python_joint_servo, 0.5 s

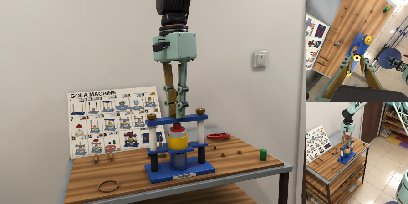R joints 8 35 103 1 42 70, 780 -104 1107, 0 1 -100, -98 -20 0, 29. Torso joints 234. Base. Camera 144 268 1270, 90 -41 -18, -42 -90 -6
arm.servo_j([0.140, 0.614, 1.802, 0.009, 0.725, 1.221])
arm.gripper.move(0.029)
torso.move(0.234)
base.move(0.000, 0.000, 0.000)

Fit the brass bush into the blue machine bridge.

arm.servo_j([0.140, 0.615, 1.802, 0.009, 0.725, 1.221])
arm.gripper.move(0.042)
